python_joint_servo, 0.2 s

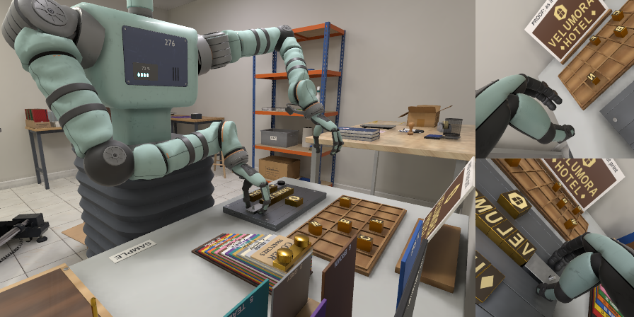R joints 35 0 -72 94 32 -117 120, 324 102 29, 0 0 -100, 100 0 0, 31, tips 12 17 104, 18 60 105, 3 60 105. L joints 92 97 -129 126 30 -37 102, 385 381 142, 0 0 -100, -100 0 0, 34, tips 13 -16 105, 20 -63 105, 5 -63 106. Torso joints 317. Base. Camera 714 -420 303, -64 74 -22, 76 65 0
right.servo_j([0.603, 0.005, -1.250, 1.642, 0.553, -2.044, 2.092])
right.gripper.move(0.031)
right.move_thumb(0.012, 0.017, 0.104)
right.move_index(0.018, 0.060, 0.105)
right.move_middle(0.003, 0.060, 0.105)
left.servo_j([1.614, 1.692, -2.248, 2.205, 0.531, -0.638, 1.773])
left.gripper.move(0.034)
left.move_thumb(0.013, -0.016, 0.105)
left.move_index(0.020, -0.063, 0.105)
left.move_middle(0.005, -0.063, 0.106)
torso.move(0.317)
base.move(0.000, 0.000, 0.000)

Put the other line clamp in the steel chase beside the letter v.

right.servo_j([0.604, 0.005, -1.252, 1.639, 0.551, -2.040, 2.092])
right.gripper.move(0.042)
right.move_thumb(0.013, 0.011, 0.104)
right.move_index(0.018, 0.067, 0.105)
right.move_middle(0.003, 0.063, 0.105)
left.gripper.move(0.035)
left.move_index(0.019, -0.063, 0.105)
